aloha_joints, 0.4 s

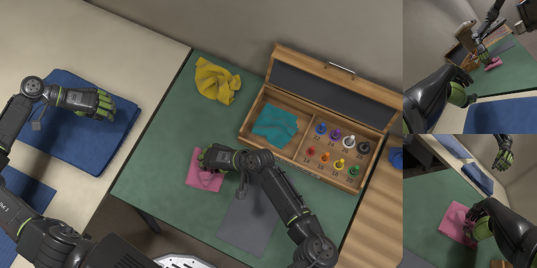R joints 64 20 -82 76 107 -51 -60, 459 56 877, -2 19 -98, -15 97 19, 23, tips 15 28 124, 22 66 125, 4 66 125, -13 65 122, -28 68 109. L joints 21 74 -23 77 140 -75 -88, 433 396 993, 16 -44 -89, -31 83 -46, 27, tips 15 -26 124, 21 -68 125, 4 -68 125, -12 -68 122, -28 -69 109. Torso joints 472. Base. Camera 84 -174 2371, 29 19 -94, 45 -89 -4
[0.367, 1.286, -0.401, 1.352, 2.447, -1.306, -1.528, 0.28, 0.015, -0.026, 0.124, 0.021, -0.068, 0.125, 0.004, -0.068, 0.125, -0.012, -0.068, 0.122, -0.028, -0.069, 0.109, 1.110, 0.354, -1.437, 1.329, 1.859, -0.886, -1.048, 0.24, 0.015, 0.028, 0.124, 0.022, 0.066, 0.125, 0.004, 0.066, 0.125, -0.013, 0.065, 0.122, -0.028, 0.068, 0.109, 0.472, 0.000, 0.000, 0.000]

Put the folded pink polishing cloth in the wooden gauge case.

[0.367, 1.286, -0.401, 1.351, 2.447, -1.306, -1.528, 0.28, 0.015, -0.026, 0.124, 0.021, -0.068, 0.126, 0.004, -0.067, 0.125, -0.012, -0.068, 0.122, -0.028, -0.069, 0.109, 1.145, 0.359, -1.479, 1.361, 1.797, -0.880, -0.959, 0.33, 0.015, 0.023, 0.125, 0.021, 0.070, 0.126, 0.004, 0.071, 0.126, -0.012, 0.070, 0.121, -0.028, 0.072, 0.109, 0.472, 0.000, 0.000, 0.000]
